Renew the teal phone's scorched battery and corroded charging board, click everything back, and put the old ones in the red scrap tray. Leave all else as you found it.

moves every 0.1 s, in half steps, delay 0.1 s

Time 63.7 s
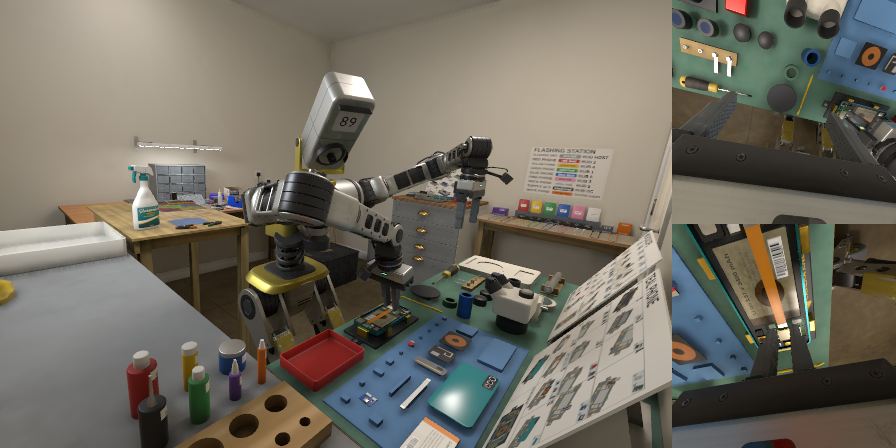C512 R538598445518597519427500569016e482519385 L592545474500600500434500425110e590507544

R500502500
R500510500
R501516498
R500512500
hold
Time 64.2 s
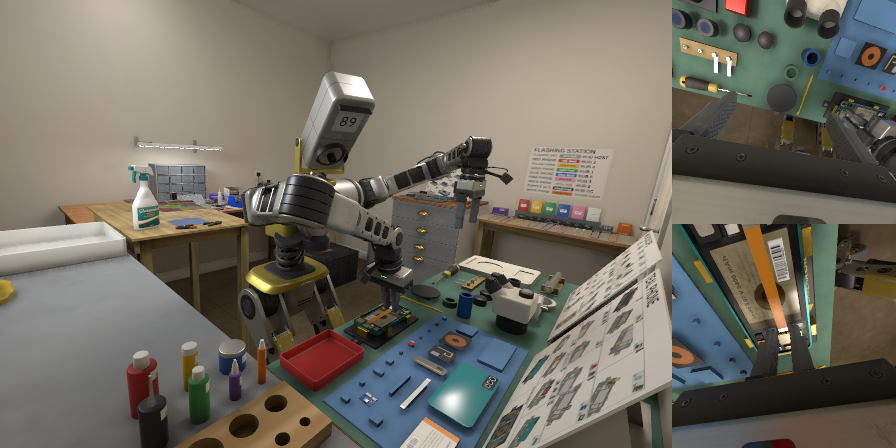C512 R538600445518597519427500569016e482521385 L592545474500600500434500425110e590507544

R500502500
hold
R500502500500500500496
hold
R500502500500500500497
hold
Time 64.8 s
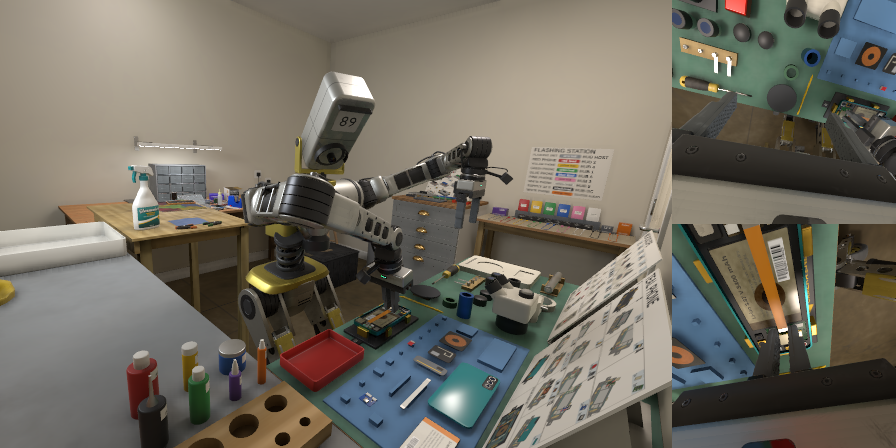C512 R538600445518596519427500569011e482521385 L592545474500600500434500425110e590507544

hold
R500500500
R500498500500500500497
R501496498
R501494498
R501490498
R500490500
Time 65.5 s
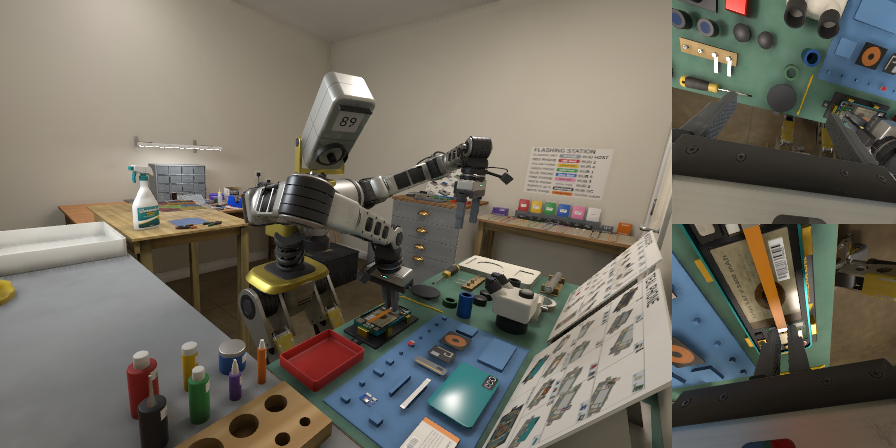C512 R538599445518596519427500569010e482520385 L592545474500600500434500425110e590507544

hold
R500498500
R500498500
hold
R499498497
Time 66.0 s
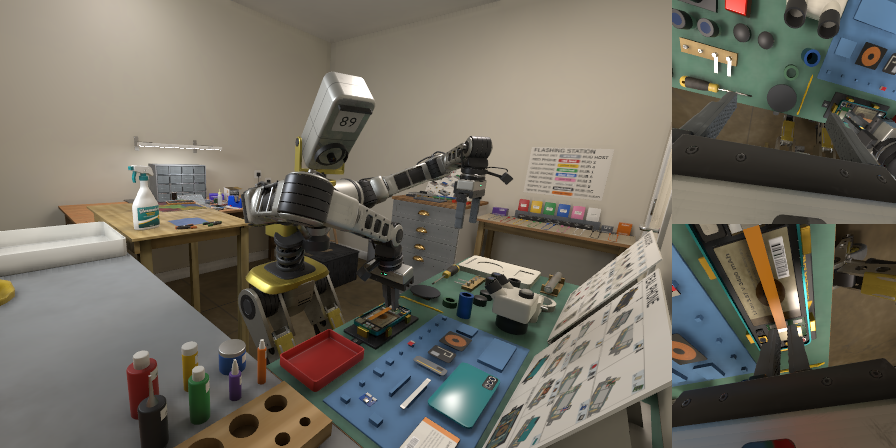C512 R538598445518596519427500569010e482520385 L592545474500600500434500425110e590507544

R501492476
R503486450
R503488428
R503496411
R504500405
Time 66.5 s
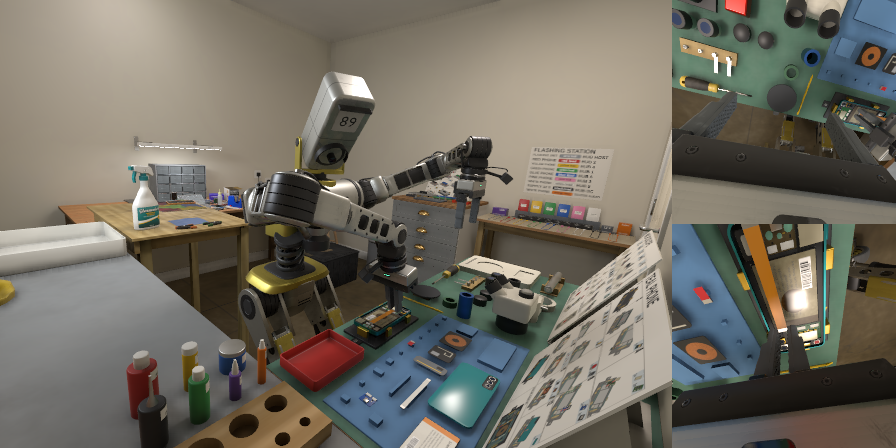C512 R538596433518596519427500569011e472521380 L592545474500600500434500425110e590507544

R504500403e460508486
R504500403
R504502405
R503504407
R504508410
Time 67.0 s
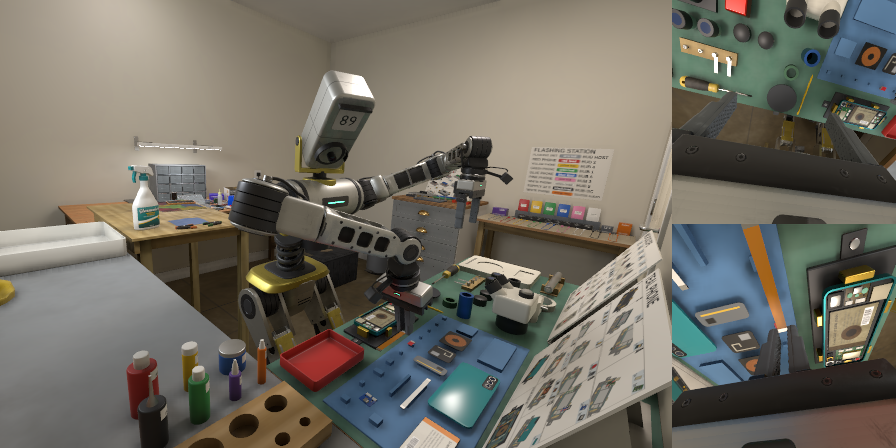C512 R539596406518596519427500569011e462524377 L592545474500600500434500425110e590507544

R503524423
R502536438
R501536462
R501528480
R501516494
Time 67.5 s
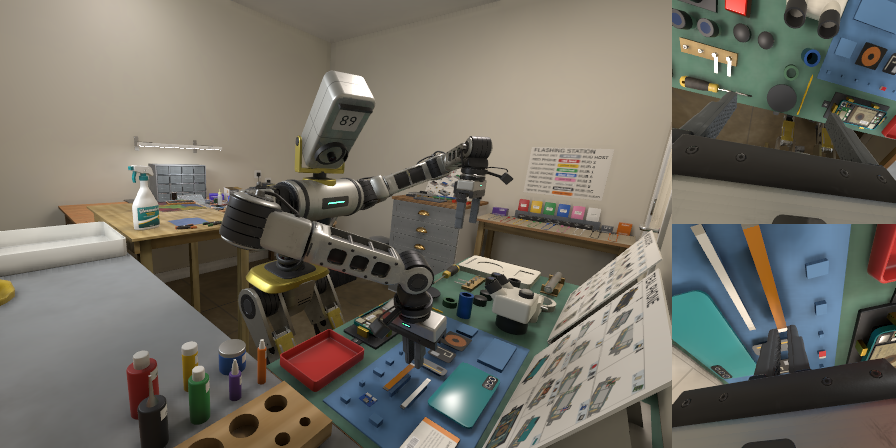C512 R540603390518596520427500569010e461530376 L592545474500600500434500425110e590507544

hold
hold
R500500500500500500506
hold
hold
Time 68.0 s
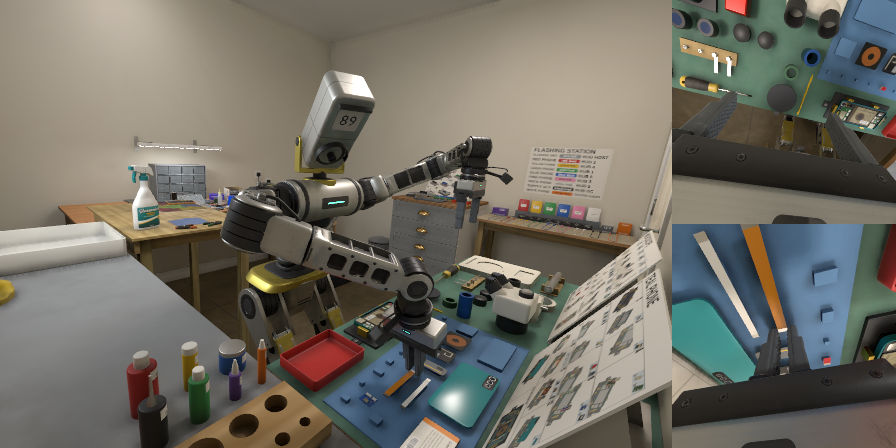C512 R540604389518597519427500569017e461530376 L592545474500600500434500425110e590507544

hold
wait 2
R500492500
R498482504
R491472518497500501500
R482468536496500503484
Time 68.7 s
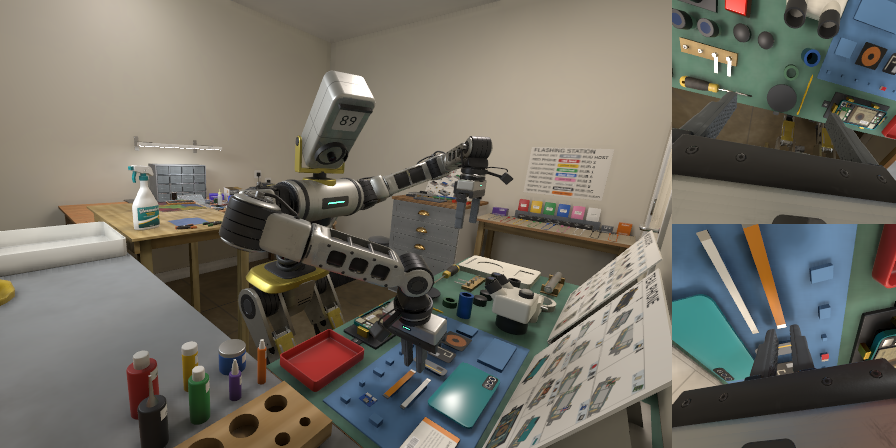C512 R539601391518597518427500569017e460528376 L592545474500600500434500425110e590507544

R472470555496500503500e487470503
R464478571495500504500e489470503
R458488582495500506500e492476503
R455498583495500506500e501484503
R458502582497500505500e507484504
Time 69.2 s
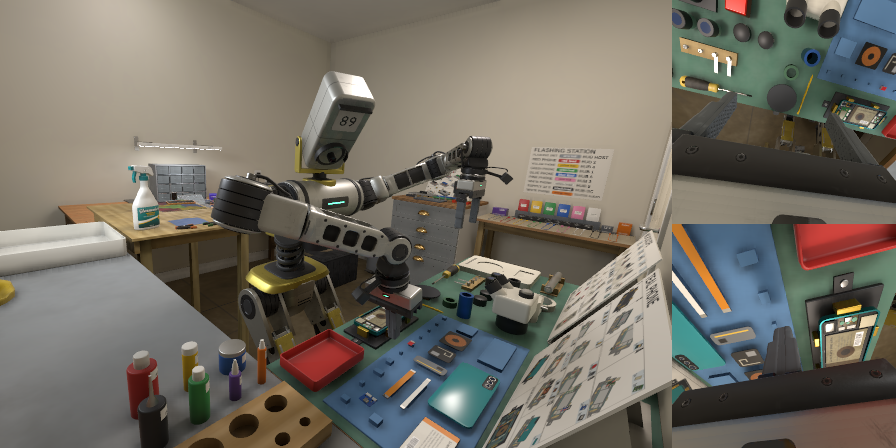C512 R529596410514598514427501569000e457521377 L592545474500600500434500425110e590507544

R460504578497500505500
R467510564495500504500
R477516545
R488514523
hold
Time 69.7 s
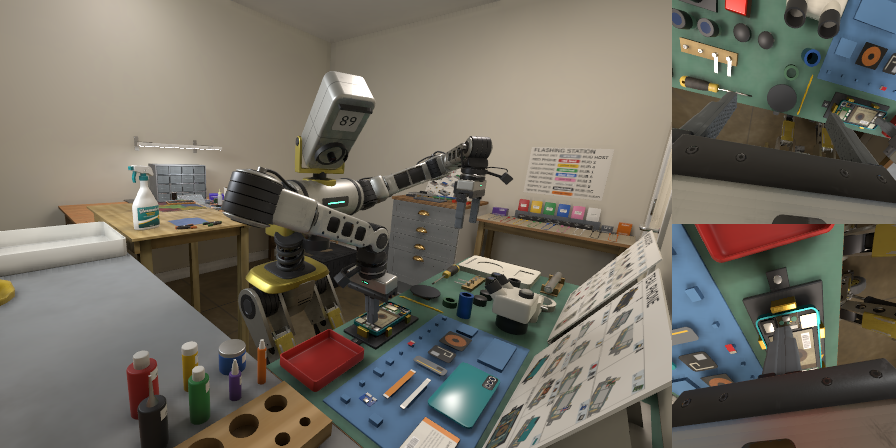C512 R522599425511599511427501569000e461520378 L592545474500600500434500425110e590507544

hold
hold
R500508500
R500516500
R500512500
hold
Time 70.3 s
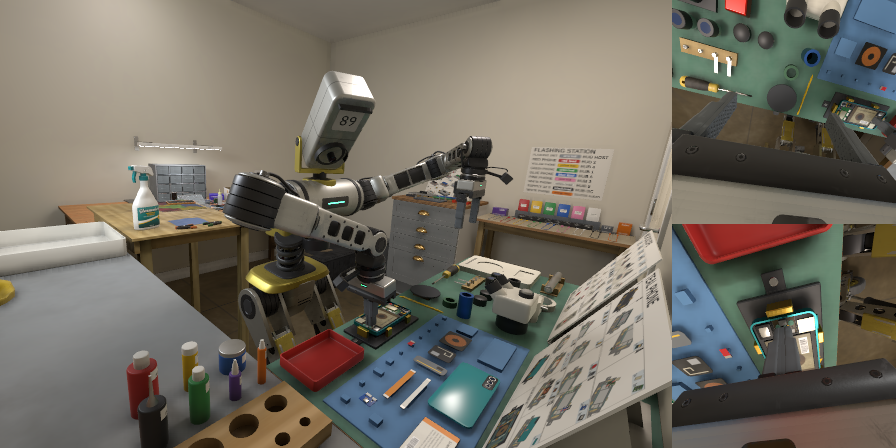C512 R522601425511599511427500569000e462521378 L592545474500600500434500425110e590507544

R499502502
R496500503
hold
R500498500
hold
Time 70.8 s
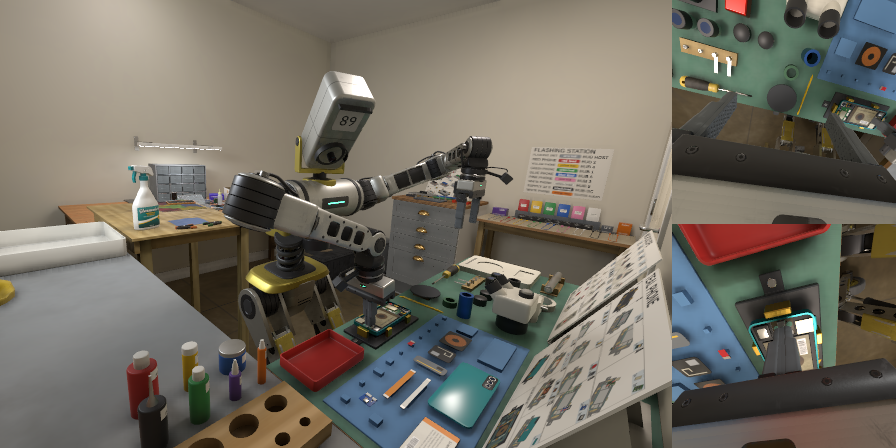C512 R521601425511599511427500569000e462521378 L592545474500600500434500425110e590507544

R501498498500500500510
hold
R500500500
hold
hold
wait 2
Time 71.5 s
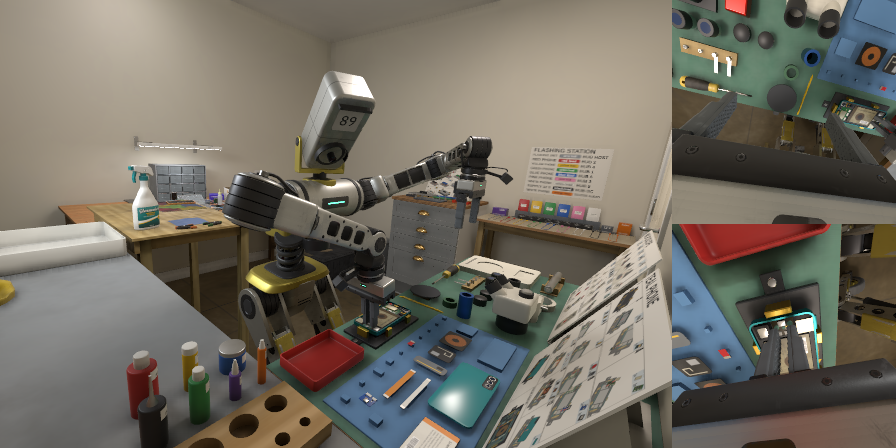C512 R521600425511599511427500569010e462521378 L592545474500600500434500425110e590507544

hold
R499502497
hold
R498502495499500502500
R496502494498500504500
hold
R498502495497500501500
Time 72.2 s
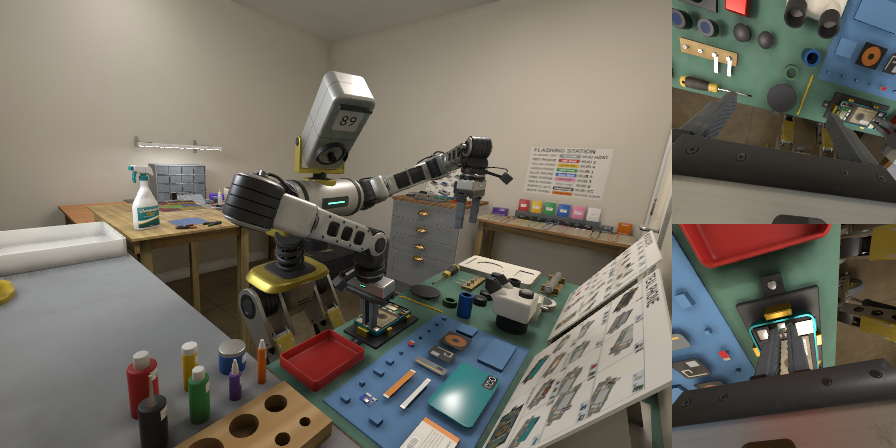C512 R521601425510599511427499569010e462521378 L592545474500600500434500425110e590507544

hold
hold
hold
R496500494495502504500
R494502490492502507500
R495502493493500505500
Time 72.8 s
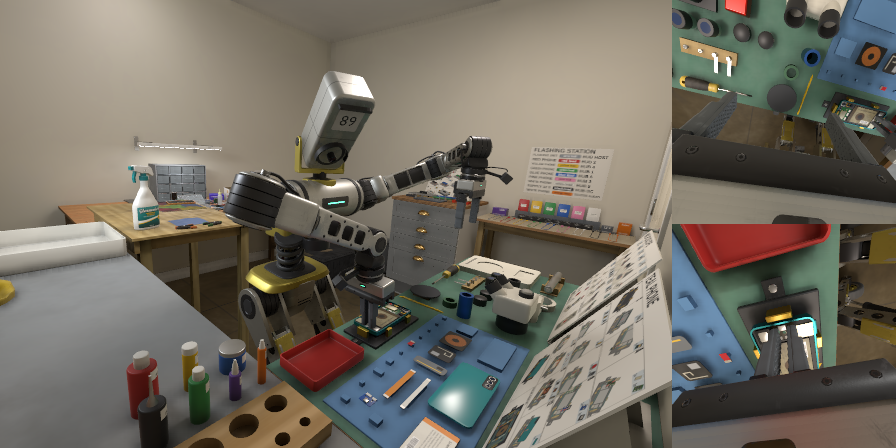C512 R520601424507599508427500569010e463520378 L592545474500600500434500425110e590507544

hold
hold
R499500497500500500497
hold
hold
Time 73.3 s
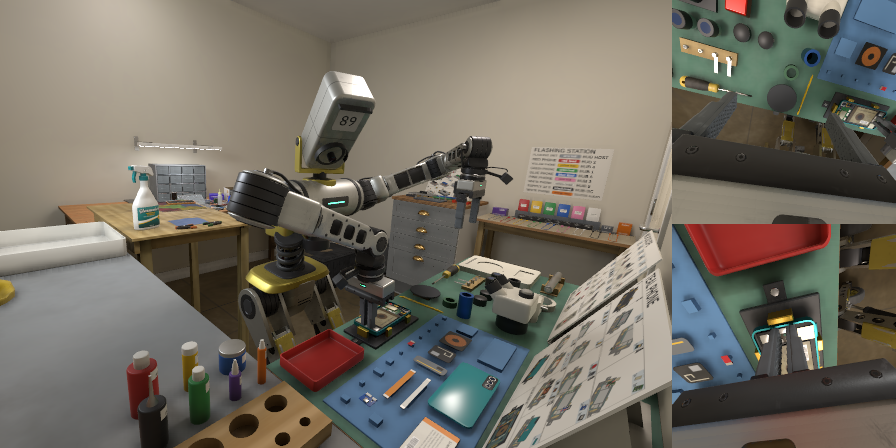C512 R520601424506600507427500569008e463520378 L592545474500600500434500425110e590507544

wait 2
R500498500
R500494500
R500490500
R500488500
R500492500
hold
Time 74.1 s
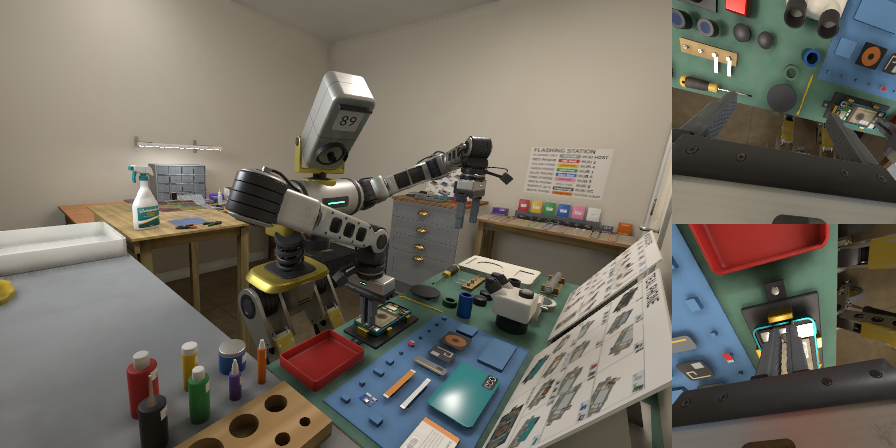C512 R520599423506600507427500569008e462519378 L592545474500600500434500425110e590507544

hold
R478492477e467490499
R456486455e428494492
R440488438500502500500
R429496428
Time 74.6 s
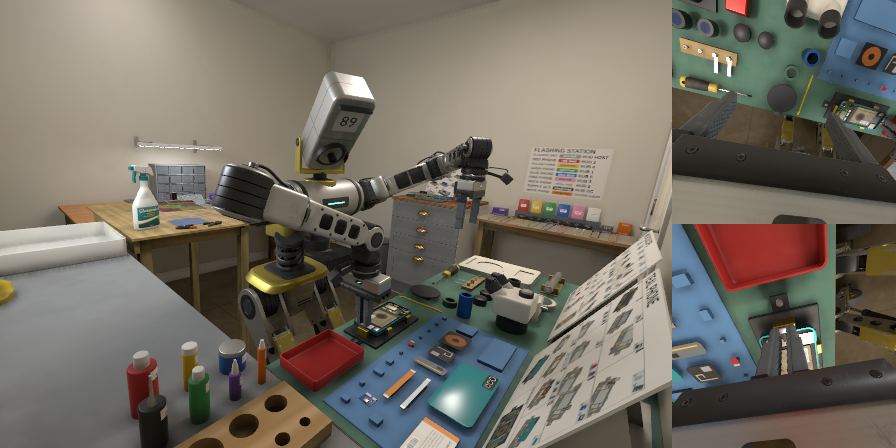C512 R513597417506600507427500569008e449519377 L592545474500600500434500425110e590507544

R425500423
R423500422
R423500422
R426502424
R437508434
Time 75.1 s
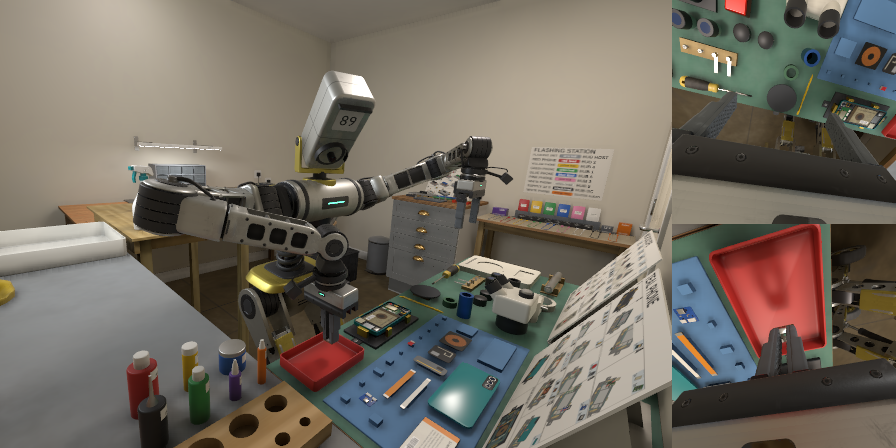C512 R493596396507600507428500569008e417529383 L592545474500600500434500425110e590507544

R451512450
R473510473
R492504489
R499500497
hold
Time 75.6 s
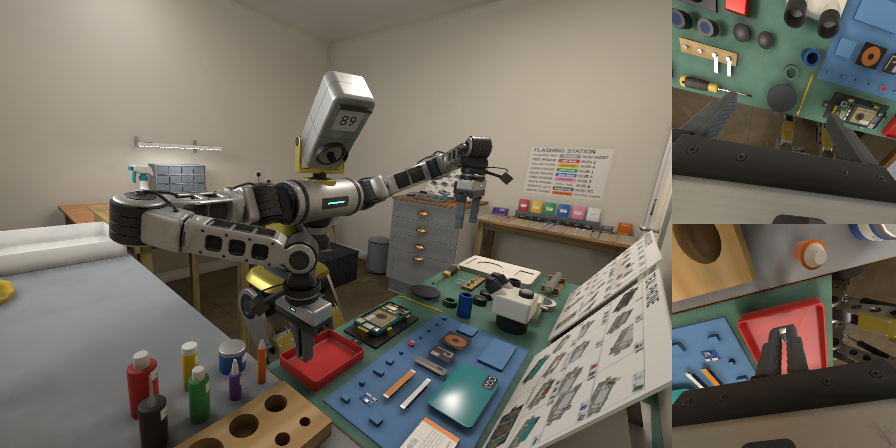C512 R484598388506600507428500569008e409533386 L592545474500600500434500425110e590507544

R500502500
R502514501
R501528503
R501534503500498500500
R500530500
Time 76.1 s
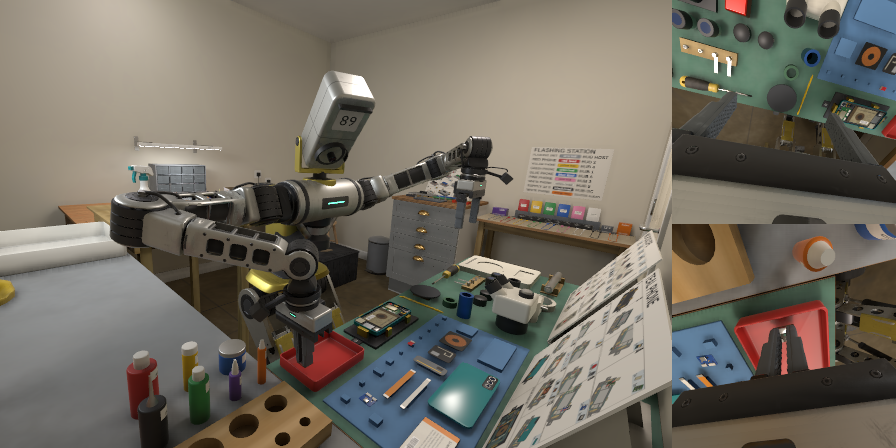C512 R484603388506600507427500569008e410533386 L592545474500600500434500425110e590507544

R500518500
hold
hold
hold
R500500500500500500507
hold
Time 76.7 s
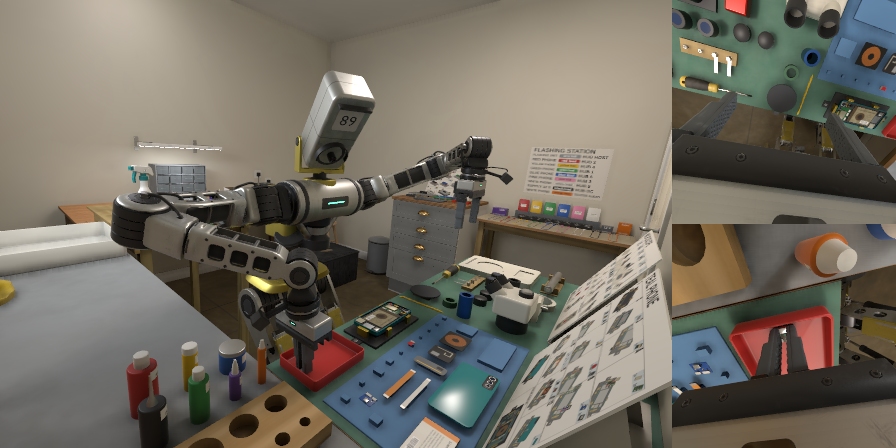C512 R484606388506600507427500568009e411533385 L592545474500600500434500425110e590507544

hold
hold
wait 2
R500474500
R503450504
R516454517500494500500
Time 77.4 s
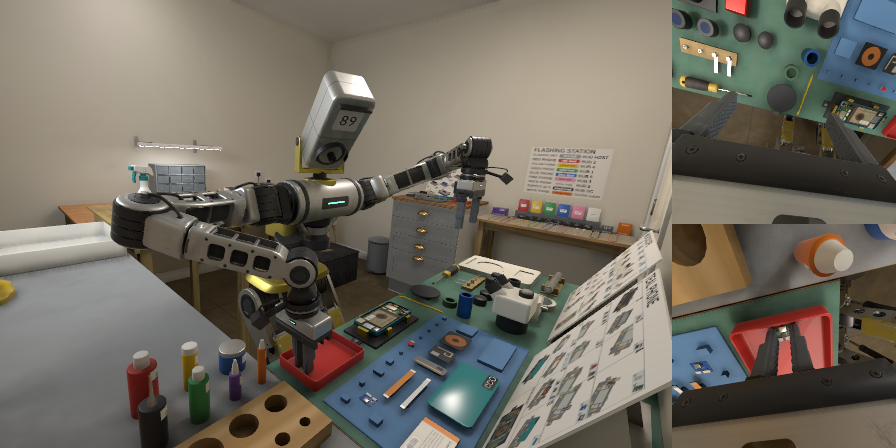C512 R484602388506600507427500568015e410533386 L592545474500600500434500425110e590507544

R530472529502486501540
R536486534502468501540
R539494538504454500540
R550498548507444499540
R563500561507438499533
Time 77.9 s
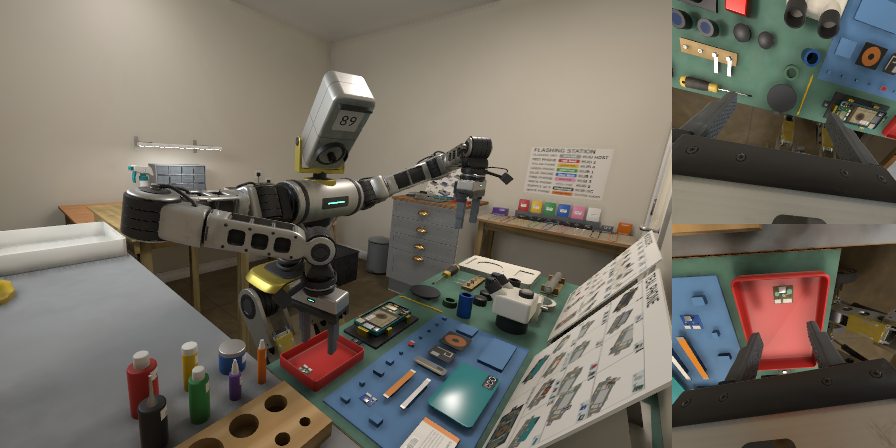C512 R493596397504599510411498546070e423527380 L592545474500600500434500425110e590507544

R569500567507436499500
R571500568507434499500
R571500568507434499500
R571498568507436499500
R569498567507436499500
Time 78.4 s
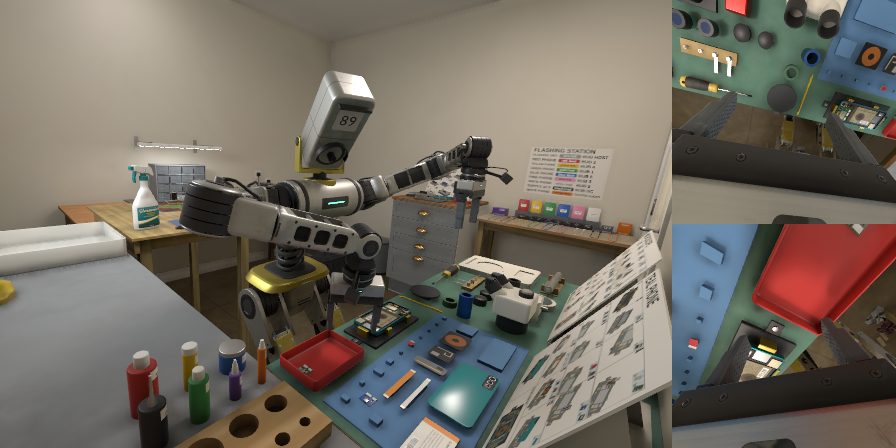C512 R512596415495599516401497486088e455524376 L592545474500600500434500425110e590507544

R567500566507436499500
R558500559507438499500
R548502547505444498500e580504528
R537510537504462500500
R528516528503482499500
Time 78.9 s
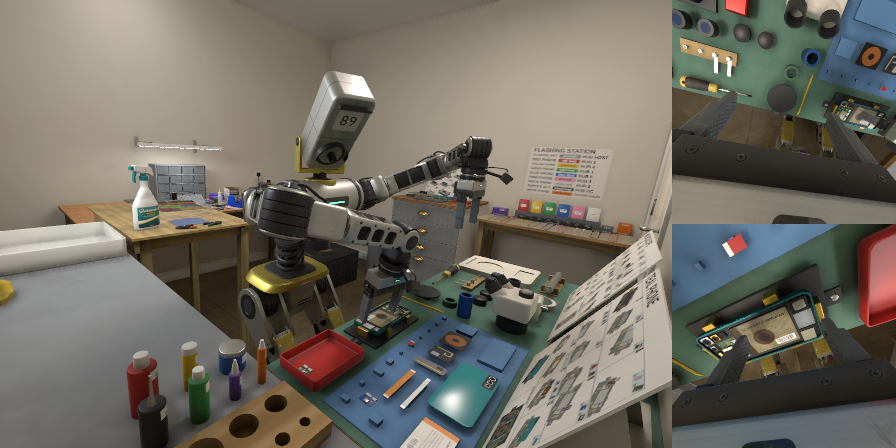C512 R528596430485598516424499435088e479525383 L592545474500600500434500425110e590507544

R517512515
hold
hold
hold
R500510500
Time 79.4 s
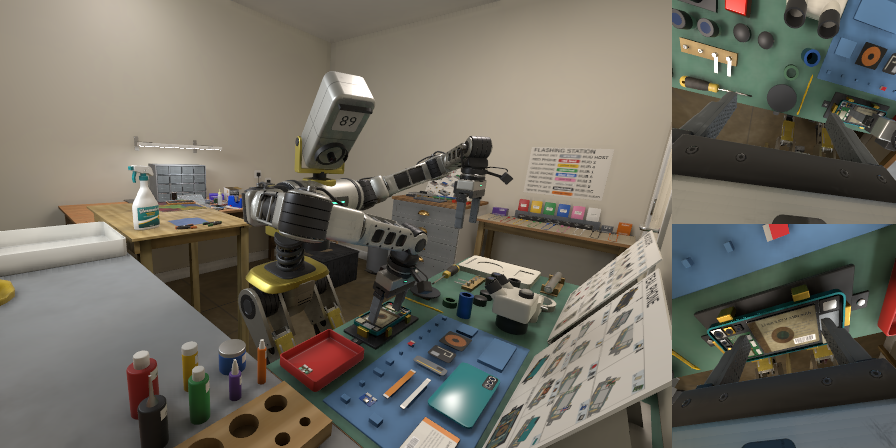C512 R531598433485597517427500432088e482527384 L592545474500600500434500425110e590507544

R499516497
R498512499
R500504500
hold
hold
R500502500500500500497
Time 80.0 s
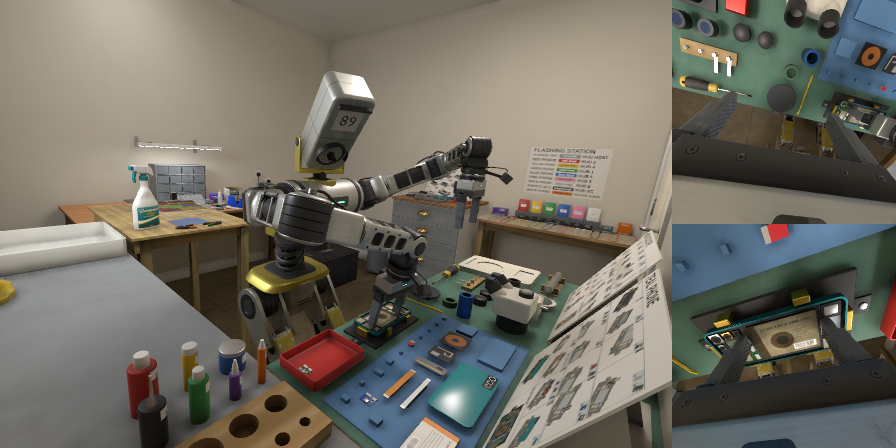C512 R531600433485597516427500432088e482528384 L592545474500600500434500425110e590507544

R500502500500500500496
R500502500500500500497
hold
R500502500500500500497
hold
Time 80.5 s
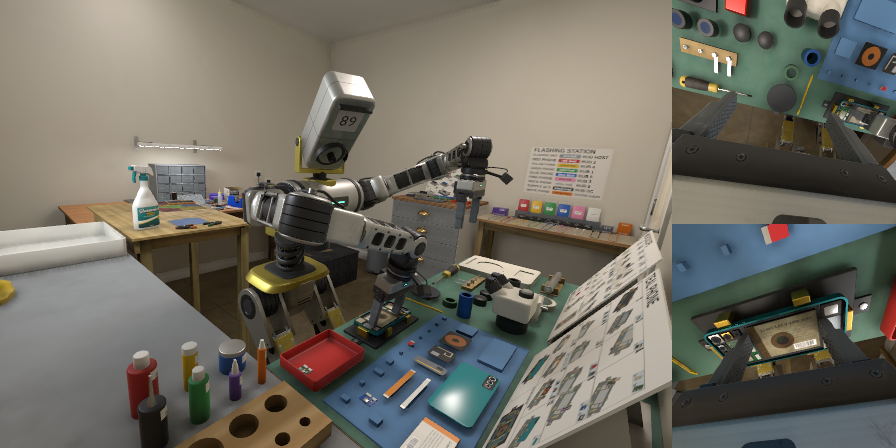C512 R531600433485597516427500432083e482528384 L592545474500600500434500425110e590507544

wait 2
R500500500497500496500
R498498499495500493500
R498496499491500491500
R501494498491500491500
R502494496493500492500
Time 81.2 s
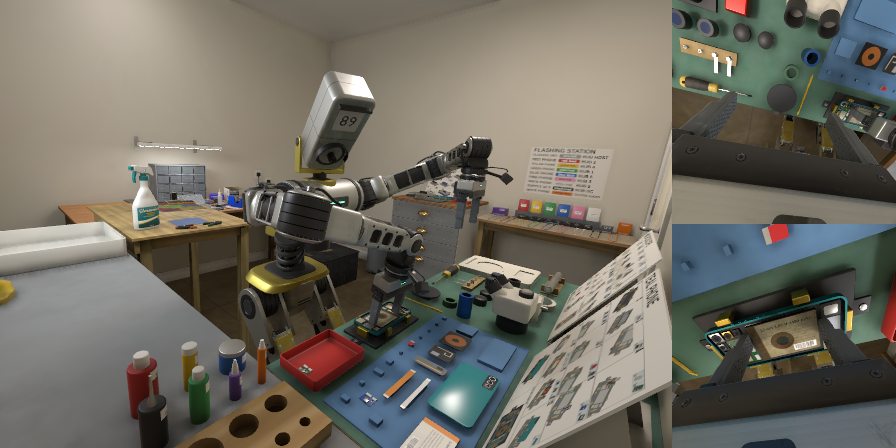C512 R531600433490599512427501431083e482526384 L592545474500600500434500425110e590507544

R503496495494500495500
R503498495
R505500496498500499500
R505500496
R505500496
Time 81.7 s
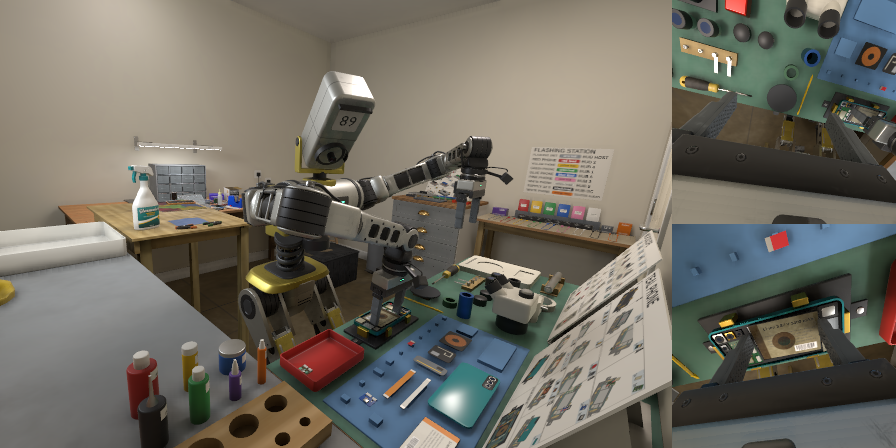C512 R532599432494599508427501432080e481525384 L592545474500600500434500425110e590507544

R504500497502500501500
hold
R500502500
hold
hold
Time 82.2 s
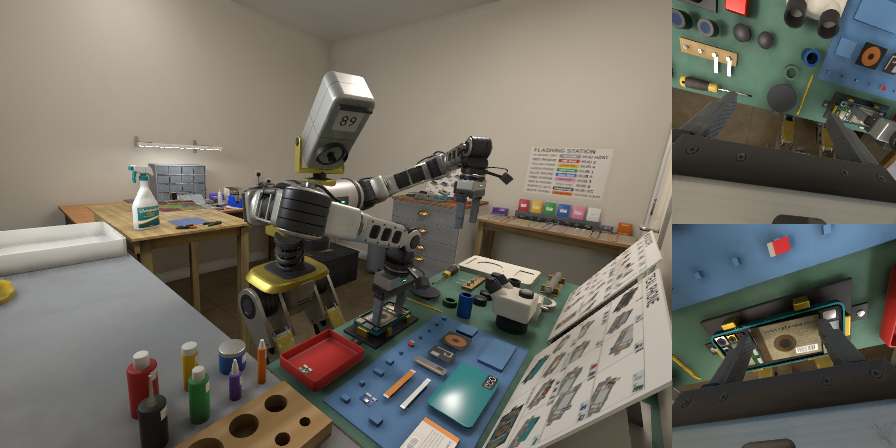C512 R532599431493599509427501432080e481525384 L592545474500600500434500425110e590507544

hold
R500500500501500503507
hold
R500500500500500500500
hold
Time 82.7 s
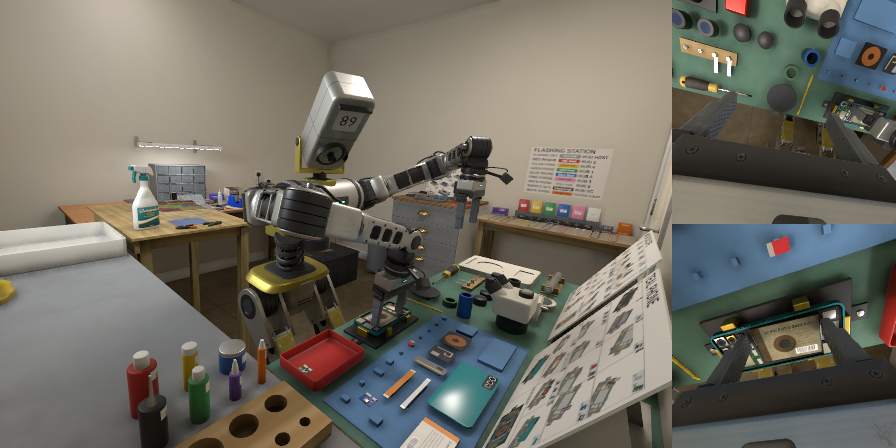C512 R532600431492599509427501432087e482525384 L592545474500600500434500425110e590507544

R495498504496498495500
R486498513487490486500
R486498515485488486500
R494498508491494491500
R499500502e503490504
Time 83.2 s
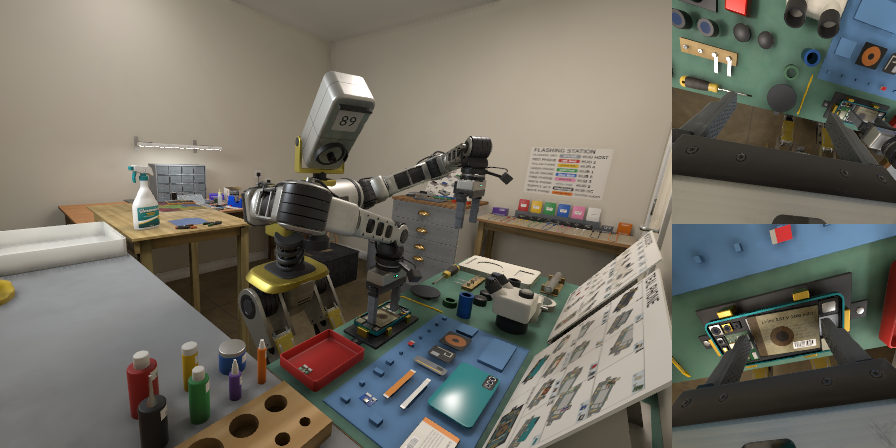C512 R530599434500600500431501427087e482523384 L592545474500600500434500425110e590507544

hold
hold
hold
R500490500507502508500
R503480499512506515500
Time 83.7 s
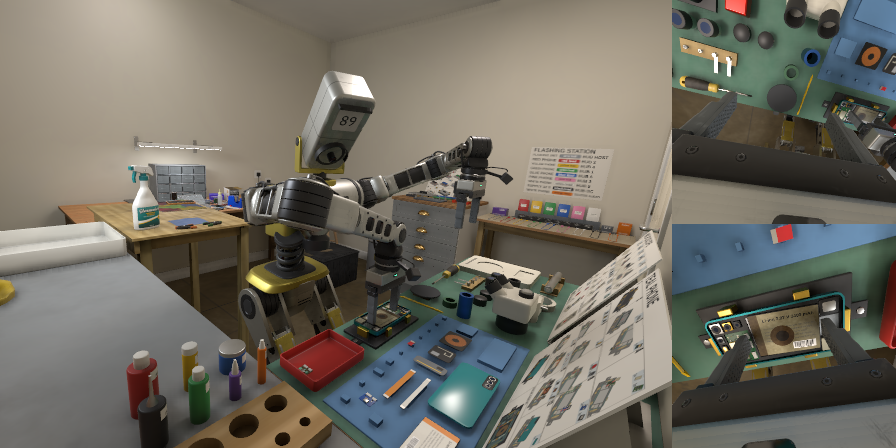C512 R530598434498600502431500428087e482522384 L592545474500600500434500425110e590507544

R504484497516506517500
R504496497517506515500
R503508499515506514500
R501514498511504510500
R500512500504502505500
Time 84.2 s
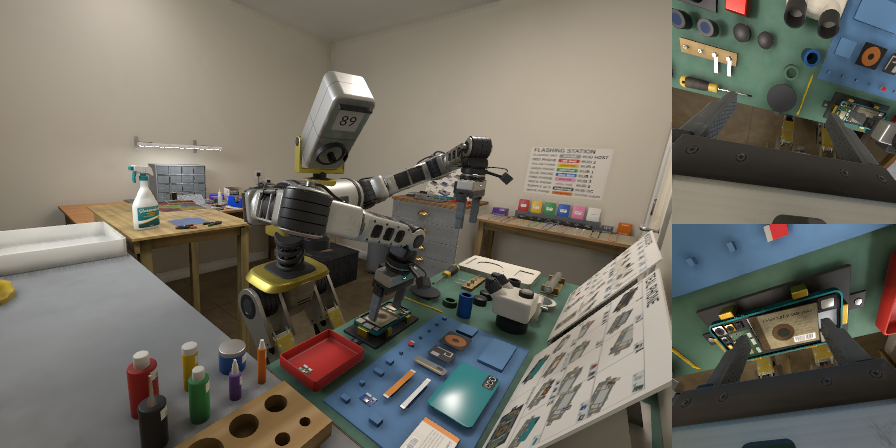C512 R531598433485598516427500432087e482526384 L592545474500600500434500425110e590507544

hold
hold
hold
R501508498
R501514498
R500512500
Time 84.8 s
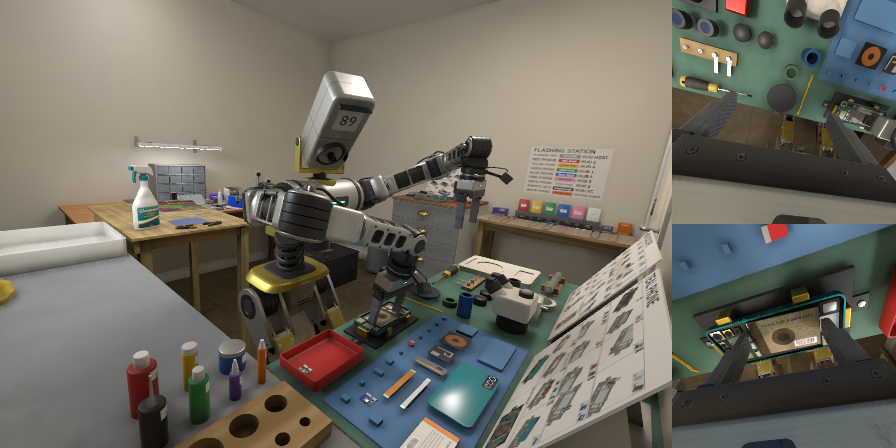C512 R531600433485598516427500432087e482527384 L592545474500600500434500425110e590507544

hold
hold
R500504500
R500502500503498499500
hold
R499502502
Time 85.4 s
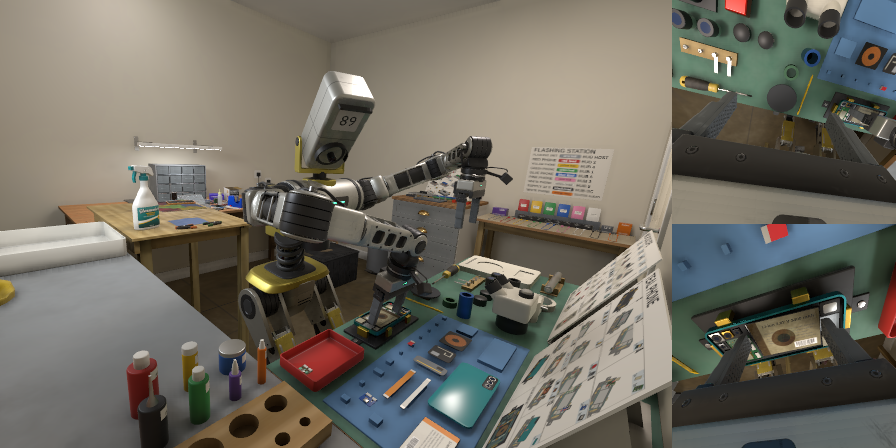C512 R531600433484597516427499431087e483527384 L592545474500600500434500425110e590507544

hold
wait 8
R500502500
R503502499
hold
hold
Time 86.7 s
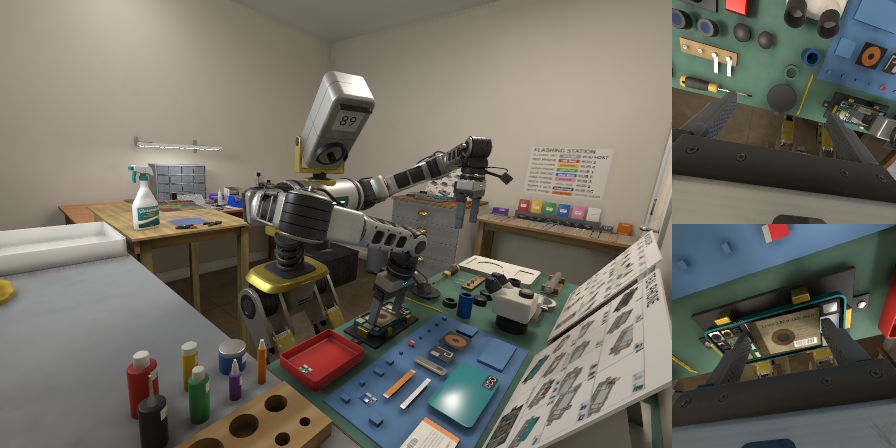C512 R531599433484597516427500431087e483527384 L592545474500600500434500425110e590507544

hold
hold
hold
R501502498
hold
R503502499
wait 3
R498498499493500492500
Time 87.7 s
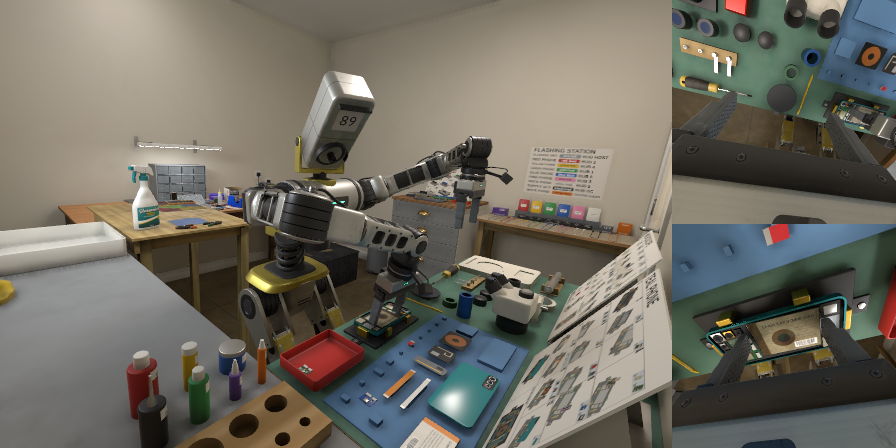C512 R531599433484597516427500431087e483527384 L592545474500600500434500425110e590507544

R496496500485498486500
R493496501480496478500
R492500503478496477500
R495500502485498486500
R499500502
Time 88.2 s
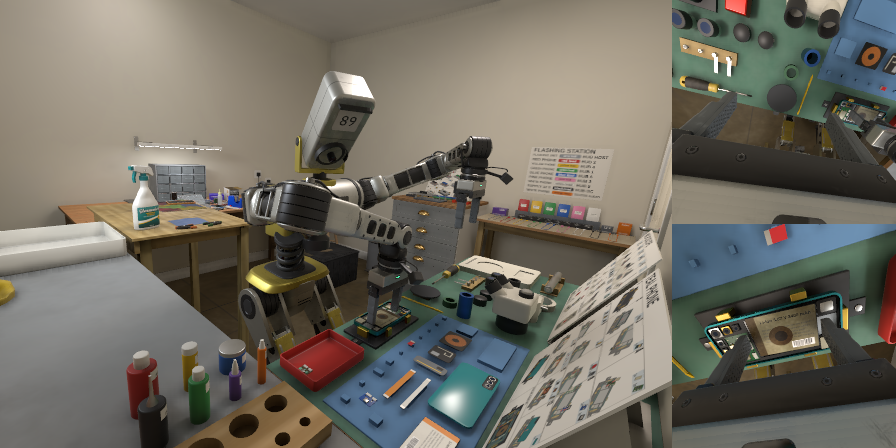C512 R530599433499600501429500430087e481522384 L592545474500600500434500425110e590507544

hold
hold
R500508500
R500514500
hold
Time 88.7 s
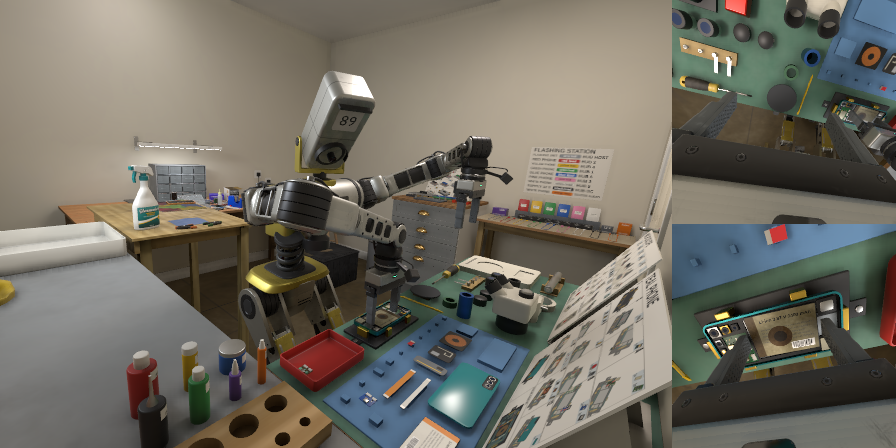C512 R530601433500600500429500430087e482523384 L592545474500600500434500425110e590507544

hold
hold
R500502500500500500497
hold
R500500500500500500497
Re503492504
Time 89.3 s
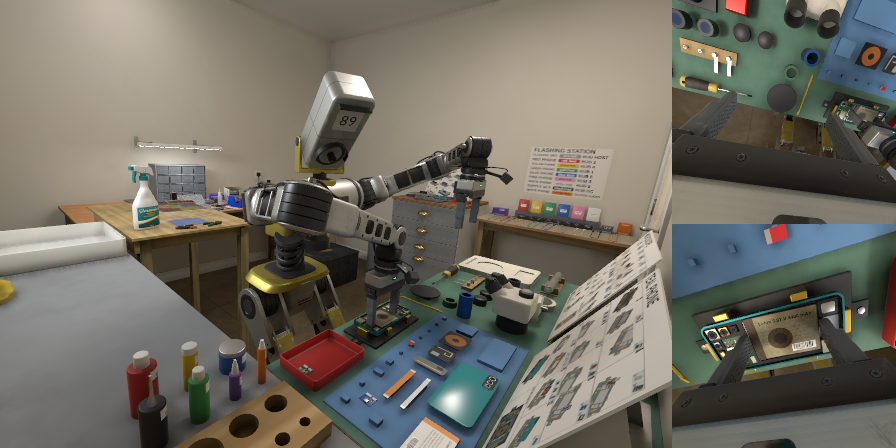C512 R530601433500600500429500430083e482523384 L592545474500600500434500425110e590507544

hold
hold
hold
R500496500
R500492500
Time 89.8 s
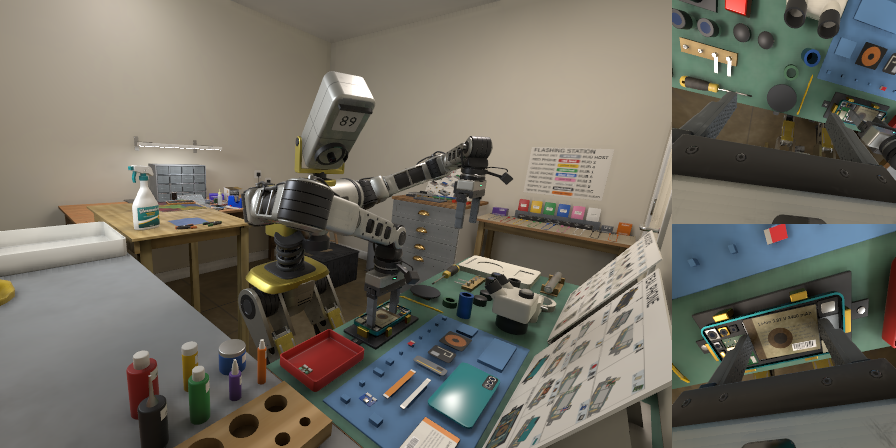C512 R530601433500600500429500430083e482522384 L592545474500600500434500425110e590507544

R500488500
R500490500
hold
R500498500
hold
hold
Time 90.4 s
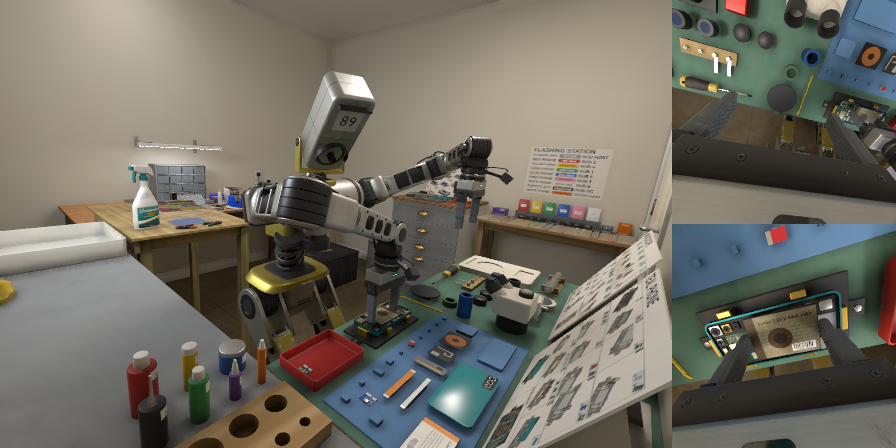C512 R530599433500600500429500430083e481521384 L592545474500600500434500425110e590507544

R479492480
R458486458
R440490442500498500500
R431498433
R426500429500498500500
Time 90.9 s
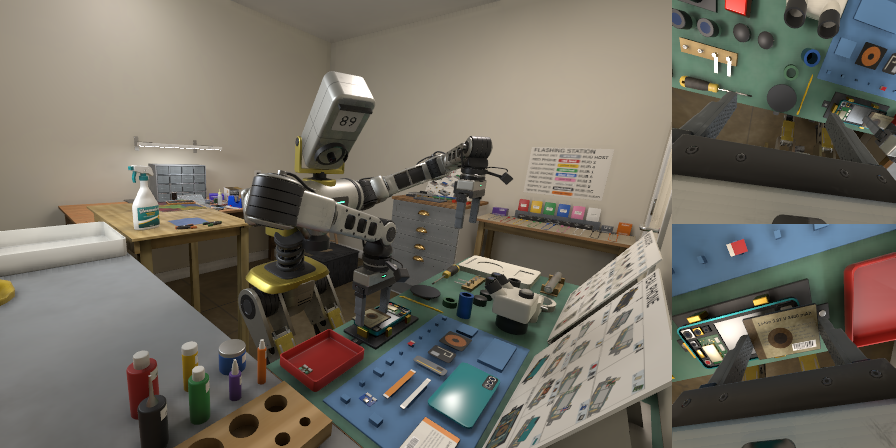C512 R518597422500600500430500429083e464521378 L592545474500600500434500425110e590507544

R426500429e386506486
R426500429499498502500e387508496
R427500431499496502500e387516505
R440508442e408520509
R455514457
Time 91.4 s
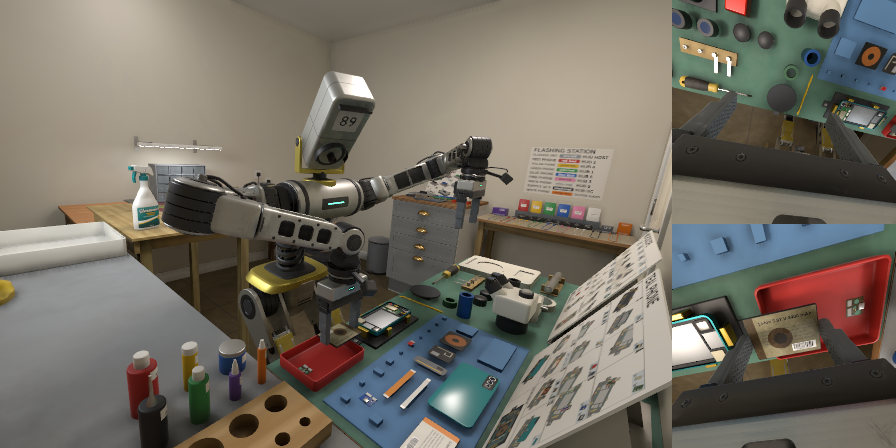C512 R499597403501600500431501427083e433525378 L592545474500600500434500425110e590507544

R476510477
R493504492
hold
hold
R497514496
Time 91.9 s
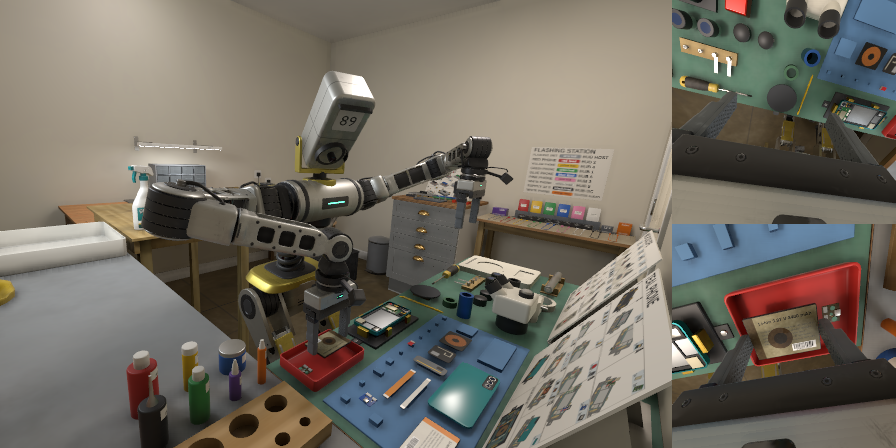C512 R495599400500600500431500427083e429526378 L592545474500600500434500425110e590507544

R497528492
R499532493
R501528498
R500518500
hold
